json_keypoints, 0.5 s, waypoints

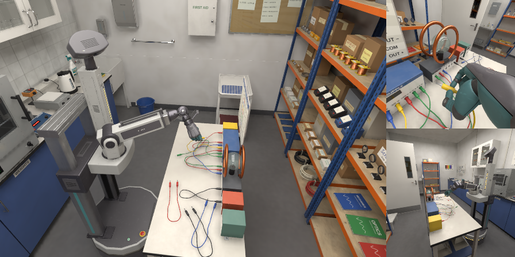R 635 98 188, 45 15 -88, 27 -96 -2, 0, tips 19 37 104, 19 58 103, 7 32 70, -8 29 64, -17 31 57. Base. Camera 645 -1098 1152, -5 81 -59, 100 6 1
{"arm": {"points": [581.0, 80.0, 293.7, 632.4, 107.2, 188.3, 637.9, 88.0, 187.9], "thumb": [19.2, 36.7, 103.6], "index": [19.0, 57.9, 103.4], "middle": [6.9, 32.2, 69.8], "ring": [-7.8, 28.9, 64.2], "little": [-17.1, 30.8, 56.6]}, "base": [0.0, 0.0, 0.000]}

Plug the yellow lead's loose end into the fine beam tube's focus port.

{"arm": {"points": [595.9, -49.3, 254.4, 652.6, -36.6, 149.0, 653.4, -56.6, 148.9], "thumb": [19.7, 44.9, 98.7], "index": [20.9, 48.5, 97.6], "middle": [6.8, 32.3, 69.9], "ring": [-8.1, 29.2, 62.9], "little": [-16.6, 30.9, 57.3]}}
